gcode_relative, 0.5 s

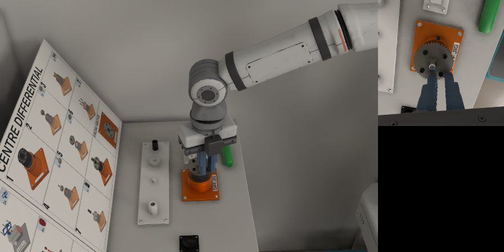R 567 -15 79, 0 0 -100, -95 -32 0, 10. Base. Camera 595 675 794, 1 -76 -65, -100 0 -2

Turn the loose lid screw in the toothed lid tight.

G91 G1 X-4.1 Y-6.3 Z-0.1 A0.0 B-0.1 C62.6 S10.2
